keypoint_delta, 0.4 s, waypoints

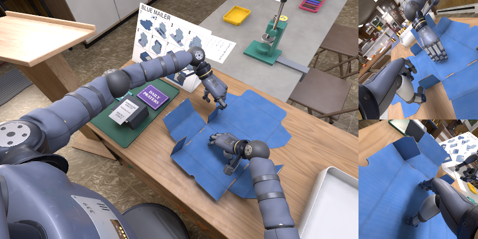R 137 778 317, -1 100 3, -64 -3 77, 96, tips 16 -8 122, 21 106 124, 4 106 126, -13 107 121, -28 104 102. L 120 695 497, 9 99 -9, -71 12 70, 26, tips 16 -18 106, 16 -75 107, 6 -43 74, -10 -40 66, -22 -39 60. Base. Camera 794, -4 85 53, 100 4 0

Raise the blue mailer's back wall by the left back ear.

R501509500499498496505504489t500500500i500500500m501494502r500500500l499500500 L501501501496501503503499497t500500500i500500500m500500500r500500501l501500500 B500500500
